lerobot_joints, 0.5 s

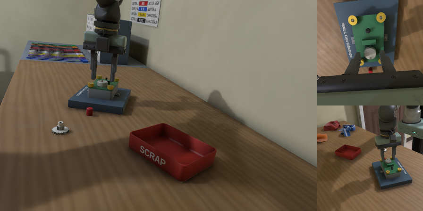R joints -37 50 -13 68 11 63 137, 605 320 84, 0 0 -100, 91 -41 0, 43. Torso joints 451. Camera 449 -385 256, 42 85 -32, 91 -40 14
{"j1.pos": -36.9, "j2.pos": 50.0, "j3.pos": -13.4, "j4.pos": 68.3, "j5.pos": 11.4, "j6.pos": 63.1, "j7.pos": 137.1, "grip.pos": 40, "t1.pos": 451.4}

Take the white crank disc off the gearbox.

{"j1.pos": -36.9, "j2.pos": 50.9, "j3.pos": -13.3, "j4.pos": 68.8, "j5.pos": 11.6, "j6.pos": 61.5, "j7.pos": 136.9, "grip.pos": 40, "t1.pos": 451.4}
